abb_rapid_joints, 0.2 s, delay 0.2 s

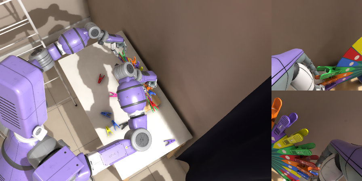R joints 100 23 -63 91 27 -113 54, 598 -147 255, -10 -35 -93, 96 -28 0, 13, tips 18 27 124, 15 64 126, 7 45 63, -10 43 56. L joints 87 25 -46 51 77 -56 -2, 689 138 135, -12 -42 -90, -96 28 0, 12, tips 16 -28 124, 16 -66 125, 7 -45 63, -10 -43 55. Torso joints 401. Base. Camera 163 -423 1462, 29 24 -93, 68 -73 3
T_ROB_R: MoveAbsJ [99.6,23.0,-63.2,91.3,27.1,-112.7,53.6], vmax, fine, tool0;
T_ROB_R: g_MoveTo 13.0;
T_ROB_R: Set_thumb [17.5,26.8,124.3];
T_ROB_R: Set_index [15.0,64.2,125.6];
T_ROB_R: Set_middle [6.8,45.4,62.6];
T_ROB_R: Set_ring [-10.0,43.2,56.0];
T_ROB_L: MoveAbsJ [87.4,25.5,-46.0,51.0,77.5,-56.4,-2.0], vmax, fine, tool0;
T_ROB_L: g_MoveTo 12.5;
T_ROB_L: Set_thumb [16.5,-28.0,123.9];
T_ROB_L: Set_index [15.8,-65.9,124.8];
T_ROB_L: Set_middle [6.9,-45.1,62.8];
T_ROB_L: Set_ring [-9.8,-43.2,55.5];
Set_torso [400.9];
Set_base [0.0,0.0,0.0];

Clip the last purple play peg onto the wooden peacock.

T_ROB_R: MoveAbsJ [100.4,27.2,-62.2,96.1,29.6,-114.4,53.2], vmax, fine, tool0;
T_ROB_R: g_MoveTo 29.8;
T_ROB_R: Set_thumb [15.5,17.3,124.2];
T_ROB_R: Set_index [15.0,78.9,124.3];
T_ROB_R: Set_middle [6.8,45.6,69.3];
T_ROB_R: Set_ring [-9.9,39.5,63.9];
T_ROB_L: MoveAbsJ [87.0,28.4,-44.8,52.4,79.6,-59.3,-6.1], vmax, fine, tool0;
T_ROB_L: g_MoveTo 27.5;
T_ROB_L: Set_thumb [15.5,-17.0,123.9];
T_ROB_L: Set_index [14.8,-76.9,124.8];
T_ROB_L: Set_middle [5.9,-42.7,71.9];
T_ROB_L: Set_ring [-9.8,-41.6,61.6];
Set_base [0.0,-0.2,0.0];
